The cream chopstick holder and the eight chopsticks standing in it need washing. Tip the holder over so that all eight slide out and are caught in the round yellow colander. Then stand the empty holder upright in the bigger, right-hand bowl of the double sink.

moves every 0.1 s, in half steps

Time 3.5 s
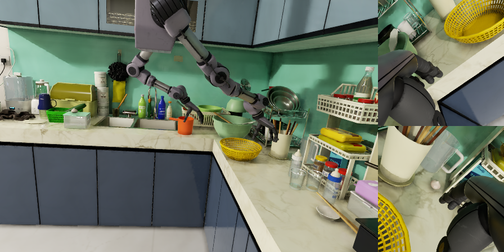C515 R616593556500600500600500507096t515488623i526605624m505606625r484606622l460602603e533509508 L518593627500600500400500493096t515512623i526395624m505394625r484394622l460398603e419513620

hold
R507494496500502500500
R516486488502506499500
R536470474504512495500
R552456462506518494500
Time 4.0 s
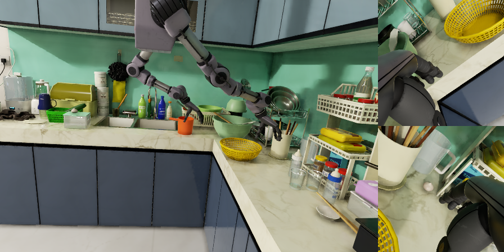C515 R621589552502600502600498501096t515488623i526605624m505606625r484606622l460602603e533509507 L517593627500600500400500493096t515512623i526395624m505394625r484394622l460398603e419513620

R566440451509522492500
R573432447511524491500
R559442443510526494500
R546456437510528494500
R526486428510530497500
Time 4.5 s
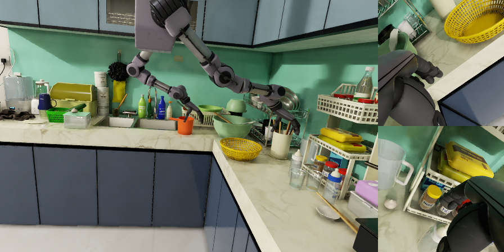C515 R637575537510599510597493477096t515488623i526605624m505606625r484606622l460602603e537508500 L518593627500600500400500493096t515512623i526395624m505394625r484394622l460398603e419513620

R504520418510534501500
R485544413509536504500
R475556408509538504500
R468560405509538504500
R465556404508538502500
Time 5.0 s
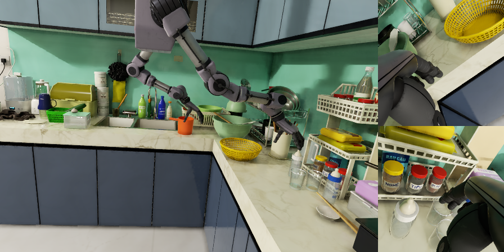C515 R632587514511598516585499447096t515488623i526605624m505606625r484606622l460602603e532517491 L518593627500600500400500493096t515512623i526395624m505394625r484394622l460398603e419513620

R461554402505538501500
R458552404504538500500
R456548405504536500500
R454544404503536498500
R451540403503536498500
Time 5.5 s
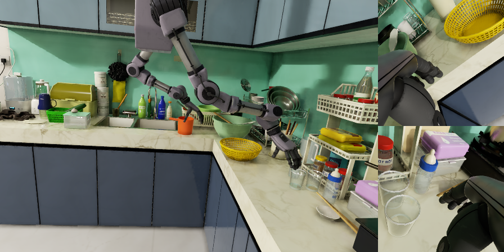C515 R621599489517597515562501421096t515488623i526605624m505606625r484606622l460602603e521526480 L518593627500600500400500493096t515512623i526395624m505394625r484394622l460398603e419513620

R448538403502538496500
R446534404501536495500
R444530403500536493500
R442524404499534494500
R440520405498536492500
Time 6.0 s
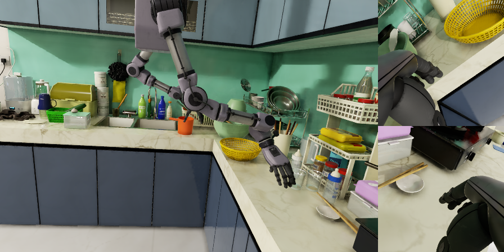C515 R606607463527596509534500406096t515488623i526605624m505606625r484606622l460602603e509532469 L518593627500600500400500493096t515512623i526395624m505394625r484394622l460398603e419513620

R439516406498534489500
R435514408497534488500
R432508408495534489500
R431504406494534487500
R431498409495532484500
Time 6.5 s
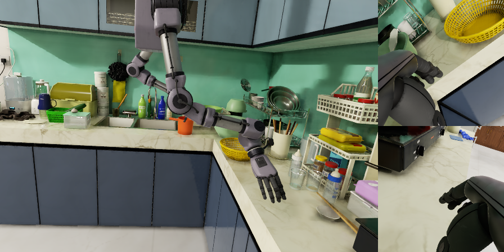C515 R589609439539592496503495400096t515488623i526605624m505606625r484606622l460602603e495535457 L518593627500600500400500493096t515512623i526395624m505394625r484394622l460398603e419513620

R429492410494530483500
R428486415493530481500
R428482415492530479500
R427476418491528477500
R426470421492528475500
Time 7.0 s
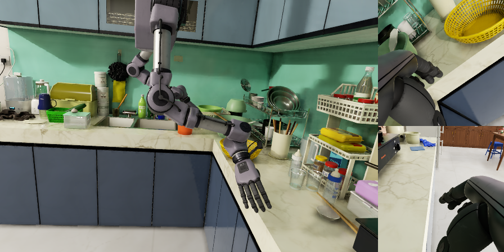C515 R570603416552582479475491404096t515488623i526605624m505606625r484606622l460602603e479533444 L518593627500600500400500493096t515512623i526395624m505394625r484394622l460398603e419513620

R427464425492526475500
R427458430491524473500
R426450432491522470500
R428446439492522467500
R433444447492520467500
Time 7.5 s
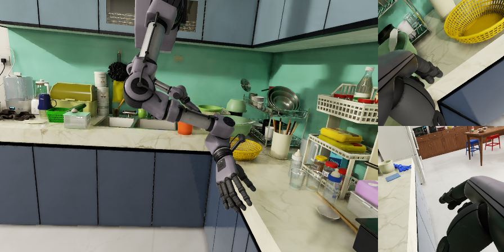C515 R552590398566564461454494412096t515488623i526605624m505606625r484606622l460602603e463525430 L518593627500600500400500493096t515512623i526395624m505394625r484394622l460398603e419513620

R438444456492516467500
R453454468495512473500
R469468479498508480500
R484480489498504489500
R492492495
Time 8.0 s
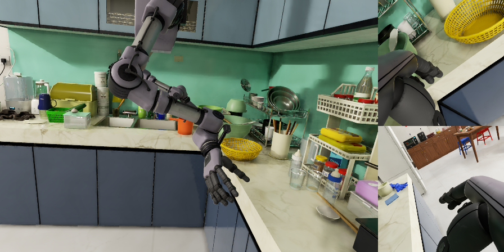C515 R542580391573550454446500416096t515488623i526605624m505606625r484606622l460602603e454516421 L518593627500600500400500493096t515512623i526395624m505394625r484394622l460398603e419513620

R497498499499500498500
hold
hold
Rt500499500i500502499
Rt500492497i501510495m500506497r500503499l500501500
Rt500483491i502520488m500516491r499509495l499506496
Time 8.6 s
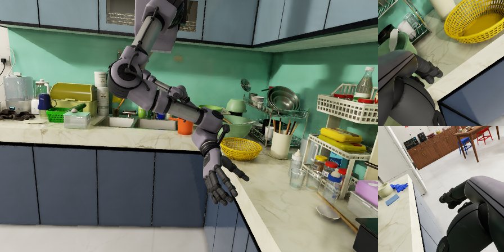C515 R542580391573550454446500416096t515483621i526609623m505610624r484608621l460602603e454516420 L518593627500600500400500493096t515512623i526395624m505394625r484394622l460398603e419513620

Rt500479487i503525482m500518488r498518488l497514490
Rt500483487m500517487r498518486l495520482
Ri501510489m500510490r498516486
Ri501504495m500508492r499510491
Rl499504495
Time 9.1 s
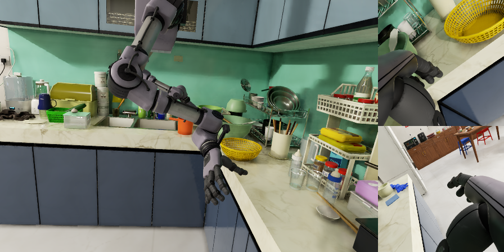C515 R542580391573550454446500416096t515463607i529632605m505632606r481632603l456621587e454516420 L518593627500600500400500493096t515512623i526395624m505394625r484394622l460398603e419513620

Ri500500499l499504495
B500500502
B500500508
B501500516
B502500524
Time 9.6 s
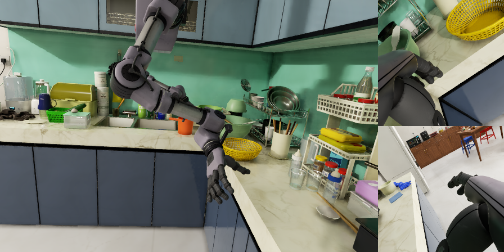C515 R547580394575550456449500414096t515463607i529632604m505633605r481633602l455625582e457516420 L515593629500600500401500490096t515512623i526395624m505394625r484394622l460398603e417513619

B502500532
B502500541
R500502500 B502500547
B503500553
B503500560
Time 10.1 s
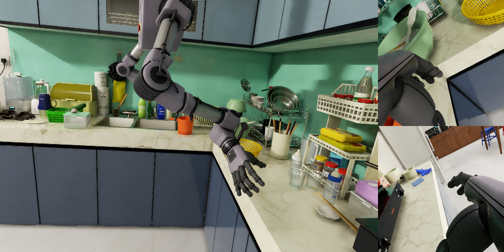C515 R569581410581550469464500407096t515463607i529632604m505633605r481633602l455625582e474516421 L499593636500600500404500473096t515512623i526395624m505394625r484394622l460398603e405513611

B504501566
B504501570
B504500575
B504500580
B505500583
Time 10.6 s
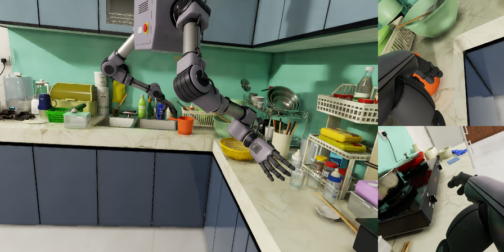C515 R599581443586550491490500400096t515463607i529632604m505633605r481633602l455625582e504516428 L471593642500600500414500449096t515512623i526395624m505394625r484394622l460398603e387513594

B505501583
B505501587
B504500588
B504500588
B505500585
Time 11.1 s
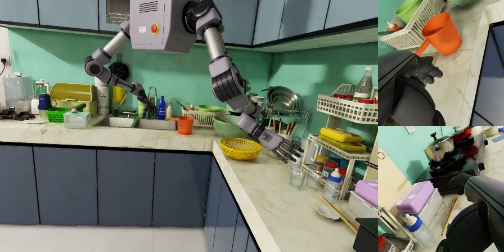C515 R621581490585550518521500402096t515463607i529632604m505633605r481633602l455625582e535516446 L438593640500600500434500425096t515512623i526395624m505394625r484394622l460398603e374513568

B505501583
B505501581
B504500577
B504500574
B504500570
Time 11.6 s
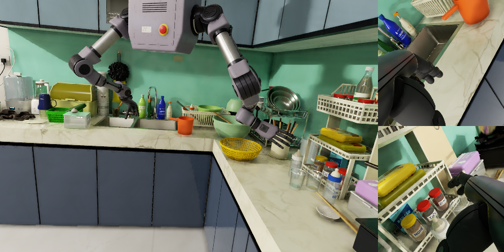C515 R628581537576550542548500412096t515463607i529632604m505633605r481633602l455625582e558516471 L410593629500600500458500409096t515512623i526395624m505394625r484394622l460398603e368513541

B503500563
B503500558
B503501551
B503501544
B502500536
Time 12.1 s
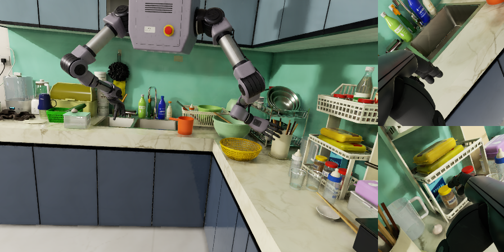C515 R625581569567550555564500423096t515463607i529632604m505633605r481633602l455625582e570516492 L393593617500600500476500403096t515512623i526395624m505394625r484394622l460398603e369513522

B501500529
B501500521
B501500514
hold
hold
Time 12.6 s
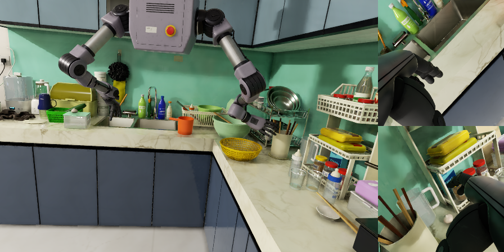C515 R623581577563550559568500427096t515463607i529632604m505633605r481633602l455625582e572516499 L389593613500600500482500402096t515512623i526395624m505394625r484394622l460398603e371513516

hold
hold
R501502502l500499501
R509508504t500503503i500496504m500496504r500496504l501496505
R520516509i499495505m500495505r501495505l501496505
R538528517t500503502i499495505m500495505
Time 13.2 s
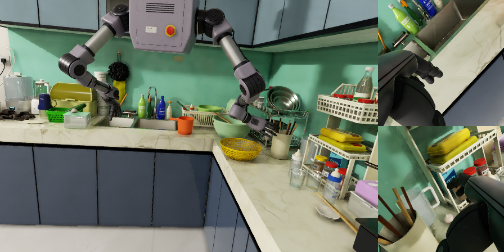C515 R625582578563550559568500427096t515465609i529629608m505630608r481630605l456622586e572517501 L389593613500600500482500402096t515512623i526395624m505394625r484394622l460398603e371513516

R553540526t500503501i500499500m500500499
R565548531500502500500t500510506i500496502m500498500r500499501
R568552531t500500499i500499501m500499501
R566550532t500497498i500500501
R564544532
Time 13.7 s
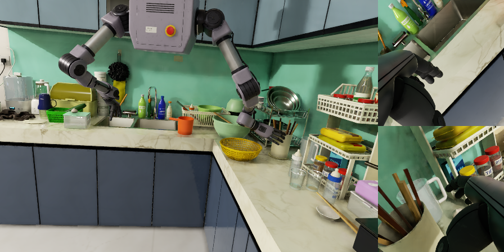C515 R641594586564549559568500426096t515468610i528626610m505628610r482627607l456621587e572523516 L389593613500600500482500402096t515512623i526395624m505394625r484394622l460398603e371513516

R557536533t500498499
R550526533
R541516533
R537510534498502501500
R533506531
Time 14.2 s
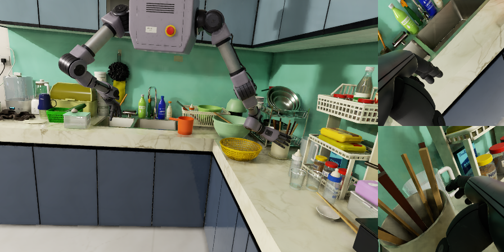C515 R654601594564550559567500426096t515466609i528626610m505627611r482627607l456621587e573525534 L389593613500600500482500402096t515512623i526395624m505394625r484394622l460398603e371513516

R529504529
R522504522
R515504514
hold
hold
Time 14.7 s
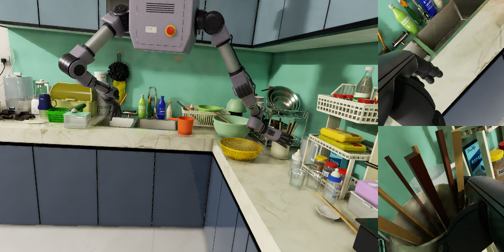C515 R659602599564550558567500426096t515466609i528627610m505627611r482627607l456621587e574524544 L389593613500600500482500402096t515512623i526395624m505394625r484394622l460398603e371513516

hold
Rt500501501i500499501m500498502r500498502
Rt500504504m500495504r501494504l501497503
Rt500504504i500499500m500495504r501494504
Rt500503504m500495504r501495504l501497503
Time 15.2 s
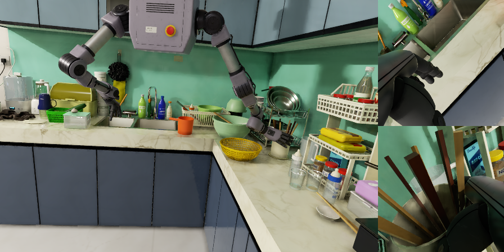C515 R659602599564550558567500426096t515470613i528626611m505623614r482622611l457618590e574524544 L389593613500600500482500402096t515512623i526395624m505394625r484394622l460398603e371513516

Rt500505504m500495504r500496503l501498503
Rt500505503i500501500m500495504r500496503
Rm500495504r500495503l501497503
Ri500501500m500494504r500496503l501495504
Rm500499500r500496503l501495504
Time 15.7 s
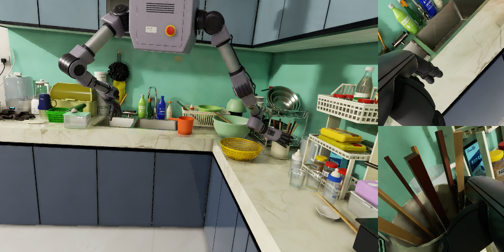C515 R659602599564550558567500426096t515475617i528627610m505617620r483616616l458614594e574524544 L389593613500600500482500402096t515512623i526395624m505394625r484394622l460398603e371513516

Rr500496503l501496504
Rt500501500r500495503l501496504
Rt500503500r501495503l501495503
Rt500504502r500499500l501495503
Rt500504502r500501499l501495503
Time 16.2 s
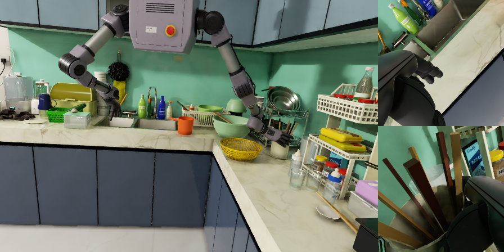C515 R659602599564550558567500426096t515479618i528627610m505617619r483611620l460604602e574524544 L389593613500600500482500402096t515512623i526395624m505394625r484394622l460398603e371513516

Rt500504502l501496503
Rt500501500l501495503
Rl501496502
Rt499500500l500498501
Rt500503502l501498501
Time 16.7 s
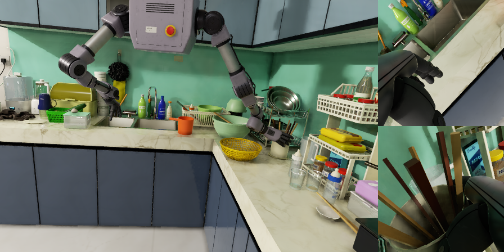C515 R659602599564550558567500426096t515481619i528627610m505617619r483612618l461597606e574524544 L389593613500600500482500402096t515512623i526395624m505394625r484394622l460398603e371513516

Rt500504503l501497501
Rt500502502
Rt500497498l500498501
Rt500500499l501497501
Rt500504502l501494502
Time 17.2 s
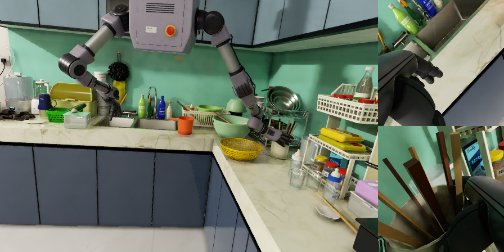C515 R659602599564550558567500426096t515483620i528627610m505617619r483612618l462594607e574524544 L389593613500600500482500402096t515512623i526395624m505394625r484394622l460398603e371513516

Rl499503499
Rt500505502
Rt500506502
Ri500496502m500499500r500503498l497515491
Rt500518504i499490505m500495501
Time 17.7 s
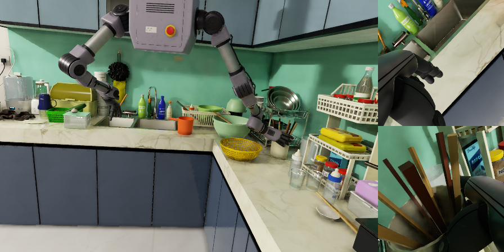C515 R659602599564550558567500426096t515489623i528626610m505617619r483613618l461600604e574524544 L389593613500600500482500402096t515512623i526395624m505394625r484394622l460398603e371513516

Rt501534503i499485507m500491502
Rt501544500i499482507m500487503r500496501
Rt501538499i500485506m500484503r500495502
Rt501534499i500484506m500483503
Rt502534500i500484506m500482503r500497501
R500500500i500484506r500499500
Rt502535500i500485506
hold
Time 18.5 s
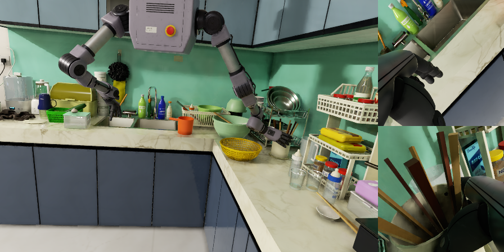C515 R659602599564550558567500426096t515500625i527618614m505616619r483612617l458610598e574524544 L389593613500600500482500402096t515512623i526395624m505394625r484394622l460398603e371513516

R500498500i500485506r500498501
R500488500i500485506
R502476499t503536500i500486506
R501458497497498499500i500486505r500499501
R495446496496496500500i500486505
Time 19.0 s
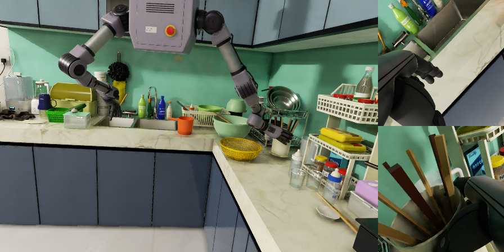C515 R659595599564551558567499426096t514500625i527618615m505617619r483613618l458610598e576523538 L389593613500600500482500402096t515512623i526395624m505394625r484394622l460398603e371513516

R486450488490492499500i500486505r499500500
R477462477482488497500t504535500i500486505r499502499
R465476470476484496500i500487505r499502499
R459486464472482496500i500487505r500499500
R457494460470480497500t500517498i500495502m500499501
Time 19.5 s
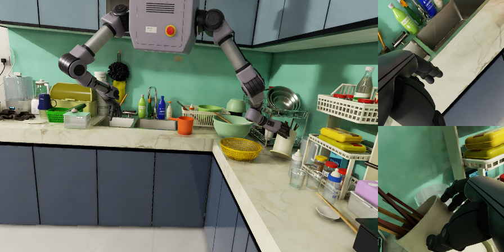C515 R651588591558561554576484437054t518533626i526605620m505600622r483613617l458610598e580519521 L389593613500600500482500402096t515512623i526395624m505394625r484394622l460398603e371513516

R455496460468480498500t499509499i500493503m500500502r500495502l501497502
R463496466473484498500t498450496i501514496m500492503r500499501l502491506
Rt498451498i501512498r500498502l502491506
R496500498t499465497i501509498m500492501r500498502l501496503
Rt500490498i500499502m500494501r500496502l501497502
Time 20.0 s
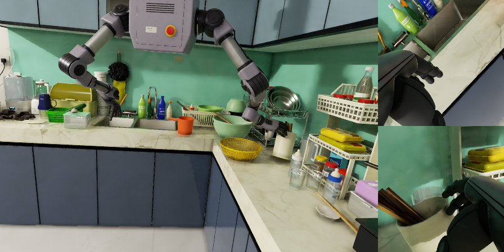C515 R645588586554568550581475447096t515492624i527615618m505592625r484609620l460602603e580516512 L389593613500600500482500402096t515512623i526395624m505394625r484394622l460398603e371513516

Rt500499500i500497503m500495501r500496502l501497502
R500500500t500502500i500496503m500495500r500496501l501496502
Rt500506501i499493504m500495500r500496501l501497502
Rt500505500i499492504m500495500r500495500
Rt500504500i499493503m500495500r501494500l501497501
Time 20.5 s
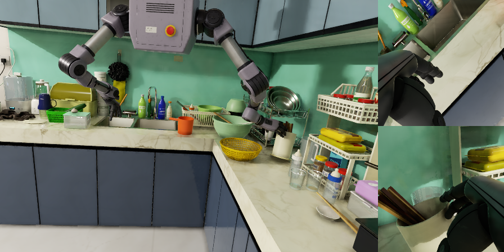C515 R645588586554568550581475447084t515497625i526606624m505584625r484602622l462596607e580516511 L389593613500600500482500402096t515512623i526395624m505394625r484394622l460398603e371513516

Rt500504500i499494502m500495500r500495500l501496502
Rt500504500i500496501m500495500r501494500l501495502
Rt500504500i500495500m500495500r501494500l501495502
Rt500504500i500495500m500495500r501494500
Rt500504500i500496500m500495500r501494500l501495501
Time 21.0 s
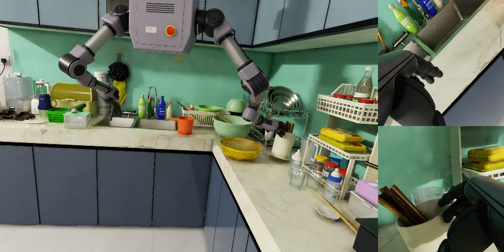C515 R645588586554568550581475447069t515503625i525597625m505576625r485592621l463587610e580516511 L389593613500600500482500402096t515512623i526395624m505394625r484394622l460398603e371513516

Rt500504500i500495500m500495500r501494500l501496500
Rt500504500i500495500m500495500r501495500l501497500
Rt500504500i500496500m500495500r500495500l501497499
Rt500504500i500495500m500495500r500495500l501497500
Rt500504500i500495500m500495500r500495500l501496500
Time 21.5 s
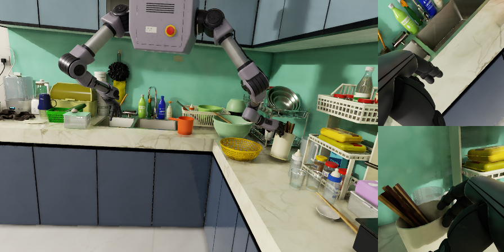C515 R645588586554568550581475447055t515509625i524590625m505567625r486584621l465581610e580516511 L389593613500600500482500402096t515512623i526395624m505394625r484394622l460398603e371513516

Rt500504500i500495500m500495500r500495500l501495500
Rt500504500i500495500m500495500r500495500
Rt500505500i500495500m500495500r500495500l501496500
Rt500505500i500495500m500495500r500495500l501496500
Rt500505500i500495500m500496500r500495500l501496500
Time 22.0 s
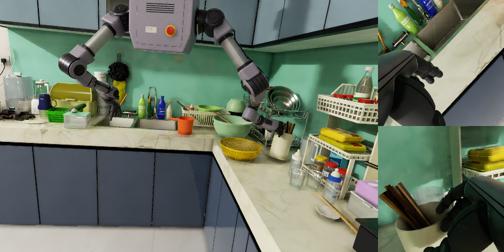C515 R645588586554568550581475447040t516516625i524582625m505559625r487576621l466574609e580516511 L389593613500600500482500402096t515512623i526395624m505394625r484394622l460398603e371513516

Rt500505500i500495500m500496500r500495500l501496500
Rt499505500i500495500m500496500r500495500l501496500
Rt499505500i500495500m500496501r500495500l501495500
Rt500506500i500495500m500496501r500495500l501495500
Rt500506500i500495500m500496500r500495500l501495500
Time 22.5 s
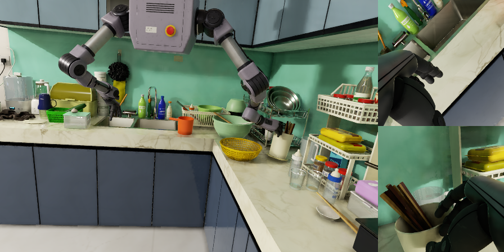C515 R645588586554568550581475447025t515523625i523574625m505552626r487568621l468567610e580516511 L389593613500600500482500402096t515512623i526395624m505394625r484394622l460398603e371513516

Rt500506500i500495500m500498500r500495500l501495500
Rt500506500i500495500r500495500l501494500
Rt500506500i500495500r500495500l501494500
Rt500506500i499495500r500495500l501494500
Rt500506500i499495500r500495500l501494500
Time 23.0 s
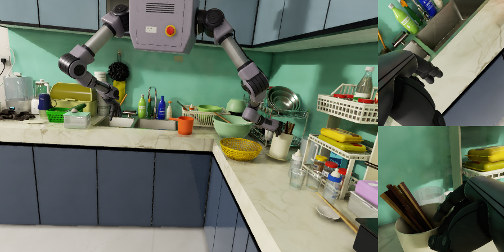C515 R645588586554568550581475447011t515533625i522566626m505550625r488560622l470558610e580516511 L389593613500600500482500402096t515512623i526395624m505394625r484394622l460398603e371513516

Rt500506500i499495500r500495500l501494500
Rt500506500i499494500r500495500
Rt500506500i499494500r500495500
R499500498t500498500i500497500m500511501r500503500l499505500
R496500498t500492500i500502500m500516501r499508500l498511500
